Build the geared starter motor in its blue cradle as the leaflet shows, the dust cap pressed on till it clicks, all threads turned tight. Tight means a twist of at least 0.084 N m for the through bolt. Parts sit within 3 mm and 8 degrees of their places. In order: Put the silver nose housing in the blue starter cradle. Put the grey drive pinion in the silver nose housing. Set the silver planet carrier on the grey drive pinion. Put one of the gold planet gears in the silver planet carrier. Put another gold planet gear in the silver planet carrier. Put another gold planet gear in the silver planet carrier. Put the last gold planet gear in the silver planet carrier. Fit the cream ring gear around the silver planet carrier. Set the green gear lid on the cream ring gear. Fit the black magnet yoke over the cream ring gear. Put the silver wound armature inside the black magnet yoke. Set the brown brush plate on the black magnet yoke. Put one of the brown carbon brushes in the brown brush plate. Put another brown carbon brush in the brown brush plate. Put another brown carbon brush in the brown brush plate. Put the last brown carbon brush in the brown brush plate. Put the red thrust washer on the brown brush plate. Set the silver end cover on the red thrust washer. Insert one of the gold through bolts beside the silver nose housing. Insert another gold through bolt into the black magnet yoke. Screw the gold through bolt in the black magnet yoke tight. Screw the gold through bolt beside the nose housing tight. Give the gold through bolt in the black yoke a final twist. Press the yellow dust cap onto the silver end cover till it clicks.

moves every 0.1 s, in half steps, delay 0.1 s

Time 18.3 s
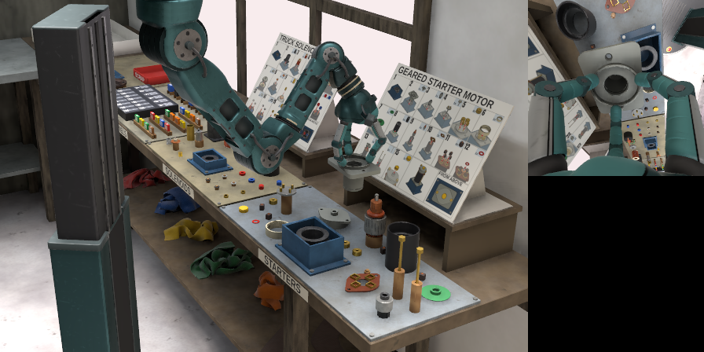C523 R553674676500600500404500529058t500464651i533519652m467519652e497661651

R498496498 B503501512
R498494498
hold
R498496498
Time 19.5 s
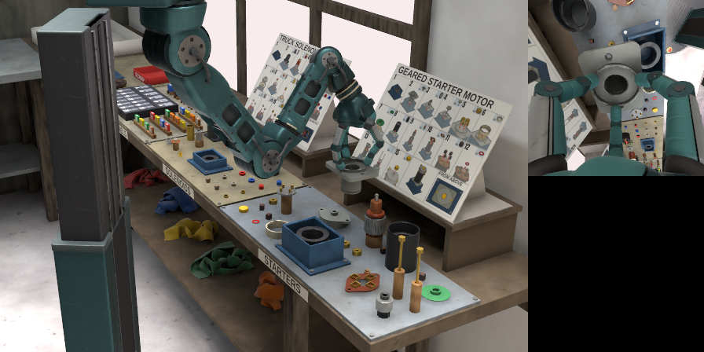C523 R552678678500600500403500526058t500464651i533519652m467519652e497665653

hold
hold
hold
hold
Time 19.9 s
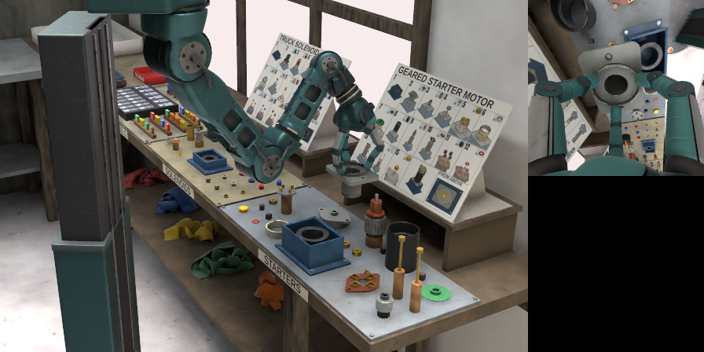C523 R553680679500600500403500526058t500464651i533519652m467519652e498667653

hold
R486508496
R470522491
R448536487500498500500
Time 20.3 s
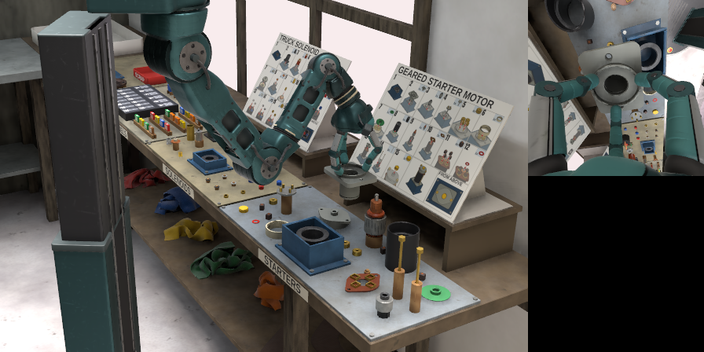C523 R551682678500600500403500526058t500464651i533519652m467519652e497668653

R432546482500496500500
R424552480500494500500
R428552480
R444542485500498500500
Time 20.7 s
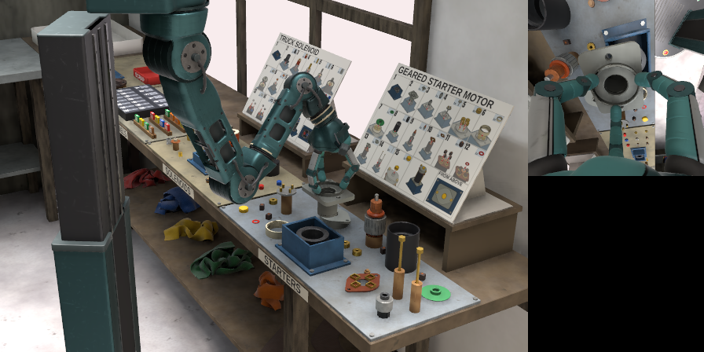C523 R536693674500600500403500523058t500464651i533519652m467519652e484676645

R464526489
R482512494
hold
hold
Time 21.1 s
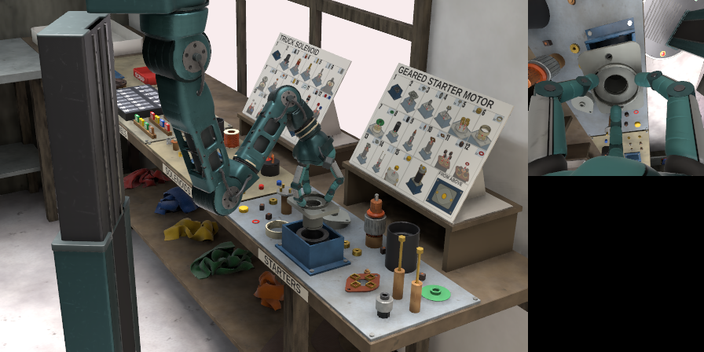C523 R529698672500600500403500523058t500464651i533519652m467519652e475680639

hold
R500508498500498502500
R500520496
R500522496
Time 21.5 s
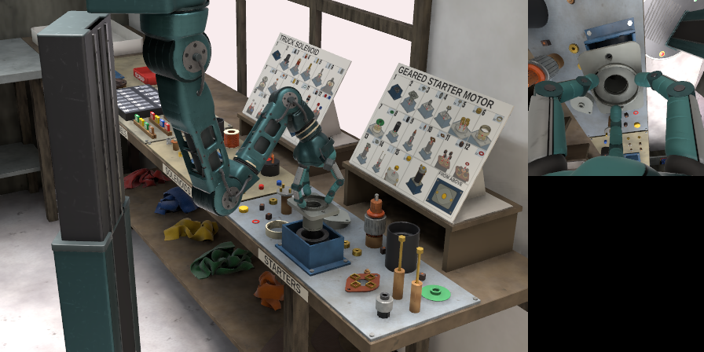C523 R529700672499600500402499522058t500464651i533519652m467519652e475680639

R500520498
R500520500
R500524500
R500534500
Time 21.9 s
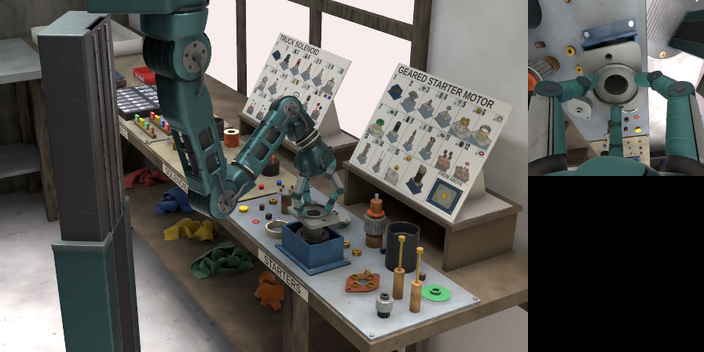C523 R530705672499600500402499522058t500464651i533519652m467519652e473681636

R500542500
R498534498
R498522498
R500516500
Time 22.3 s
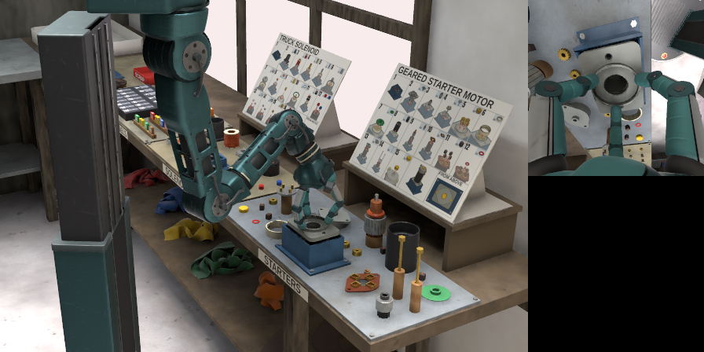C523 R530714672499600500402499522058t500464651i533519652m467519652e470682634

R500514502
R500508500
hold
hold
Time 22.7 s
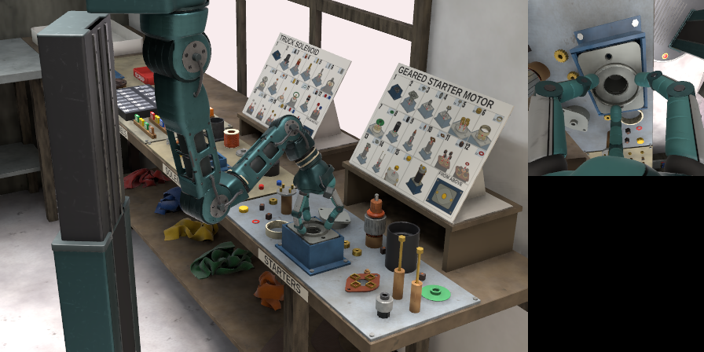C523 R530716672499600500402499522058t500464651i533519652m467519652e469682633

Rt500526490i465480482m535480482
Rt500513496i480488492m520489492
Rt500496500i499499499m501500499
R500496500t500490501i506504500m494504500
R500490500t500489502i507504501m492504501
R500488500i507504501
R500486500t500498500i503502500m497502500
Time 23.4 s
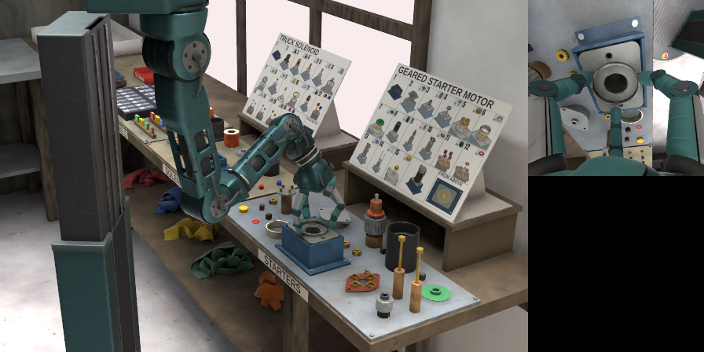C523 R530715672499600500402499522072t500455652i538522652m462522652e469682633

R498484500
R500488500t500501500m501500500
R500496500
Ri499500500
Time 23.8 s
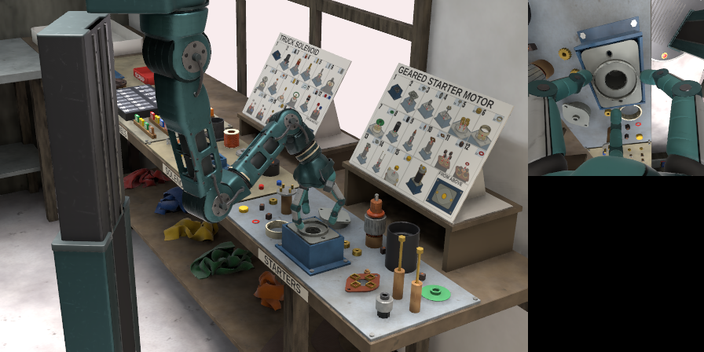C523 R530712672500600500402500522075t500454652i540523652m460523652e470682634

hold
R500500496t500503500i498499500m502499500
R506492486t500509500i493496500m507496500
R515482472500502500500t500512500i490494500m510494500
R529482449500504500500t500513500i490494500m511494500
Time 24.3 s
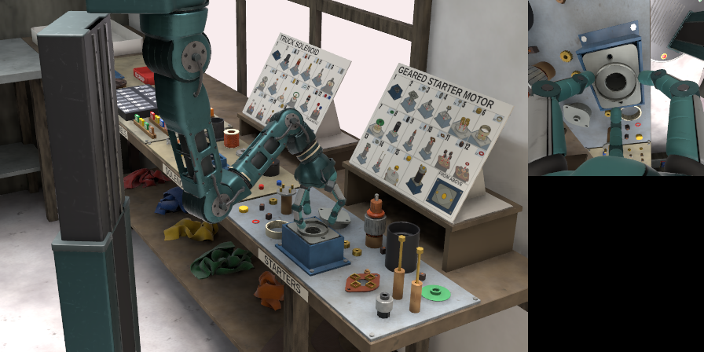C523 R531711670499600500402499522065t500460653i536521652m464521653e470682633

R540486427500504500500t500513500i490494500m511494500
R546492413500506500500t500511500i490494500m511494500
R548494409498508500500t500506500i491495500m505497500
R548496409498508498500t500503500i496497500m505497500
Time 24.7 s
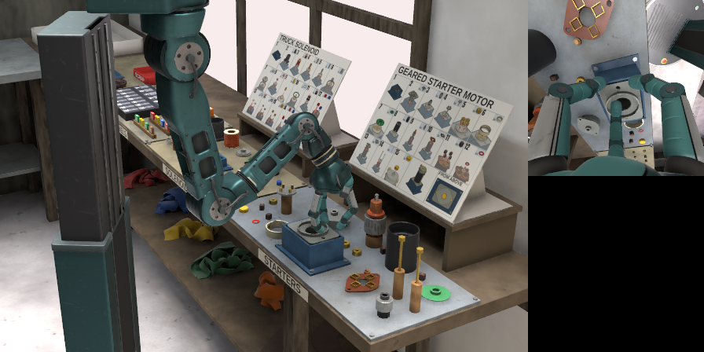C523 R539708654499600500403499526035t500476653i524514653m477513653e472682630

R548498409500506498500t500503499i498499499m503498499
R548500409500506500500t500507497i494496497m509495496
R548502409498508500500t500500499i499499500m501499500
R548502409498508498500t500498501
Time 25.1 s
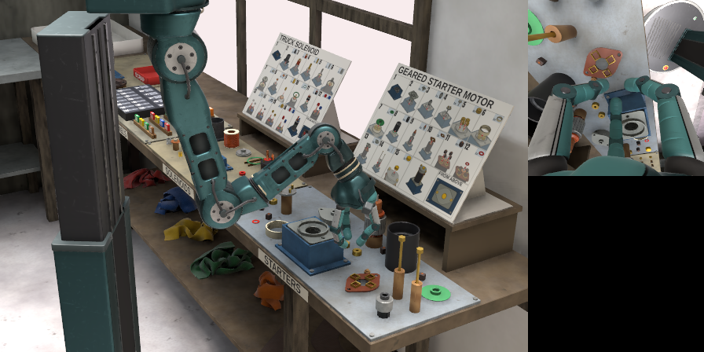C523 R550708633499600501405499531022t500481651i518510651m483510651e476681627

R548504409498506498500
R546508413498506498500
R542514421500506498500
R531518443500504500500
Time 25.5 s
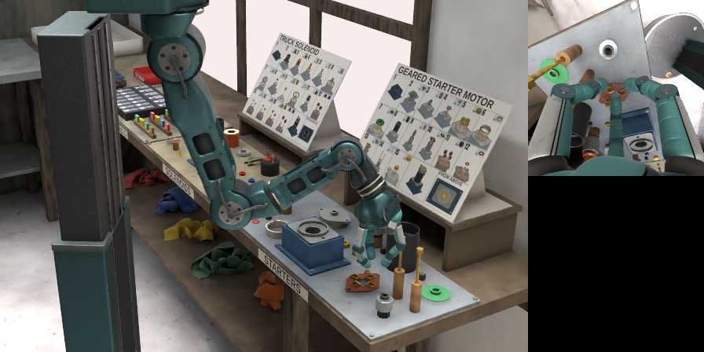C523 R560710614500600500407500536027t500478653i519511652m481511652e483680622

R519520464
R508514484
hold
hold
